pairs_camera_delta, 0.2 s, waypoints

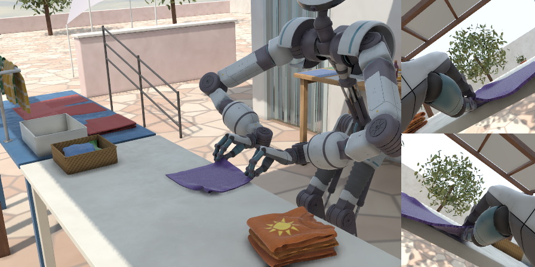R 81 107 2041, -67 71 -23, -53 -67 -52, 0, tips 22 53 154, 29 69 155, 6 60 154. L 194 155 1867, -67 71 -21, 54 66 51, 0, tips 23 -46 154, 31 -65 156, 7 -61 153. Base. Camera 747, -5 -95 -30

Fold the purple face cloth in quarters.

R: position x=-3 y=-11 z=-4 rotation rx=+0.7 ry=+0.2 rz=-0.8 grip=+1 thumb thumb_x=+4 thumb_y=+38 thumb_z=-18 index index_x=-1 index_y=-26 index_z=-12 middle middle_x=+1 middle_y=-10 middle_z=-5 | L: position x=-2 y=-11 z=-5 rotation rx=+0.3 ry=+0.2 rz=-0.6 thumb thumb_x=+3 thumb_y=-39 thumb_z=-18 index index_x=-2 index_y=+27 index_z=-13 middle middle_x=+0 middle_y=+8 middle_z=-5 | base forward=+0 left=+0 turn_left=+0.0
